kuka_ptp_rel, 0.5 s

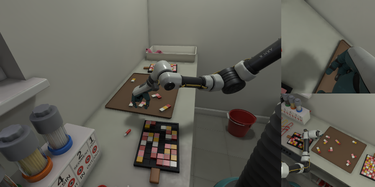R joints 21 28 85 10 -71 28, 536 -463 64, 2 -1 -100, 87 -49 2, 21, tips 15 21 124, 15 72 126, 7 44 74, -10 40 66, -21 39 60. Torso joints 364. Base. Camera 678 130 526, -20 -82 -53, -96 28 -7

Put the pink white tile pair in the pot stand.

PTP_REL {A1 9.55, A2 4.60, A3 -20.92, A4 6.47, A5 11.03, A6 -8.79}
GRIP(20.1)
SET_thumb({thumb_x 0.1, thumb_y 0.1, thumb_z 0.0})
SET_index({index_x 0.0, index_y 2.0, index_z 0.4})
SET_middle({middle_x -1.0, middle_y 0.3, middle_z 0.3})
SET_ring({ring_x -1.0, ring_y -0.1, ring_z -0.1})
SET_little({little_x -0.3, little_y 0.0, little_z 0.6})
